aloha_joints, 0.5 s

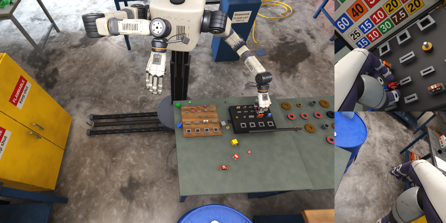R joints 113 18 -84 100 -103 94 -98, 521 19 1380, 0 0 -100, 100 0 0, 96, tips 15 -12 123, 21 106 124, 4 106 125, -13 107 122, -28 104 102. L joints -36 28 44 103 50 -51 -10, 293 592 943, 5 1 -100, -93 -37 -5, 7, tips 15 -31 124, 16 -63 125, 6 -43 74, -10 -41 66, -21 -39 59. Torso joints 891. Base. Camera 1024 182 2019, -48 -14 -86, -22 98 -4
[-0.626, 0.486, 0.767, 1.801, 0.866, -0.896, -0.176, 0.08, 0.015, -0.031, 0.124, 0.016, -0.063, 0.125, 0.006, -0.043, 0.074, -0.010, -0.041, 0.066, -0.021, -0.039, 0.059, 1.974, 0.310, -1.474, 1.752, -1.795, 1.633, -1.716, 1.00, 0.015, -0.012, 0.123, 0.021, 0.106, 0.124, 0.004, 0.106, 0.125, -0.013, 0.107, 0.122, -0.028, 0.104, 0.102, 0.891, 0.000, 0.000, 0.000]

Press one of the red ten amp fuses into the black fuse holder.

[-0.625, 0.484, 0.766, 1.801, 0.863, -0.893, -0.177, 0.00, 0.015, -0.037, 0.124, 0.016, -0.059, 0.125, 0.006, -0.043, 0.073, -0.010, -0.041, 0.065, -0.021, -0.039, 0.059, 1.974, 0.310, -1.474, 1.752, -1.795, 1.633, -1.716, 1.00, 0.015, -0.012, 0.123, 0.021, 0.106, 0.124, 0.004, 0.106, 0.125, -0.013, 0.107, 0.122, -0.028, 0.104, 0.102, 0.891, 0.000, 0.000, 0.000]
